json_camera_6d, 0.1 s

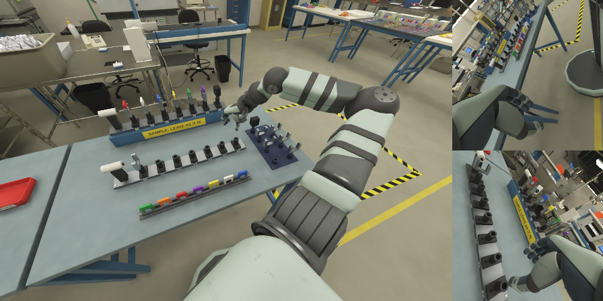R 20 -107 642, 0 64 77, -79 -47 40, 47, tips 12 9 105, 17 69 105, 3 69 105, -10 68 102. L -459 500 161, -2 73 69, -20 67 -71, 30, tips 13 -18 104, 17 -60 105, 3 -60 105, -11 -61 103. Base. Head -41 50. Camera 602, 0 -64 -77
{"right": {"position": [0.020, -0.107, 0.642], "rotation": [-0.618, 0.604, -0.504, -0.786, -0.474, 0.396], "gripper": 0.047, "thumb": [0.012, 0.009, 0.105], "index": [0.017, 0.069, 0.105], "middle": [0.003, 0.069, 0.105], "ring": [-0.010, 0.068, 0.102]}, "left": {"position": [-0.459, 0.500, 0.161], "rotation": [0.980, 0.147, -0.132, -0.197, 0.672, -0.714], "gripper": 0.030, "thumb": [0.013, -0.018, 0.104], "index": [0.017, -0.060, 0.105], "middle": [0.003, -0.060, 0.105], "ring": [-0.011, -0.061, 0.103]}, "base": [0.000, 0.000, 0.000], "head": [-0.715, 0.880]}

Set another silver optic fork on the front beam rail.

{"right": {"position": [0.053, -0.103, 0.648], "rotation": [-0.671, 0.572, -0.472, -0.741, -0.510, 0.436], "gripper": 0.042, "thumb": [0.013, 0.016, 0.105], "index": [0.017, 0.066, 0.105], "middle": [0.003, 0.068, 0.105], "ring": [-0.010, 0.065, 0.102]}, "left": {"position": [-0.459, 0.500, 0.162], "rotation": [0.980, 0.148, -0.131, -0.197, 0.671, -0.715], "gripper": 0.029, "thumb": [0.012, -0.018, 0.104], "index": [0.017, -0.060, 0.105], "middle": [0.003, -0.061, 0.106], "ring": [-0.011, -0.061, 0.102]}, "base": [0.000, 0.000, 0.000], "head": [-0.715, 0.880]}
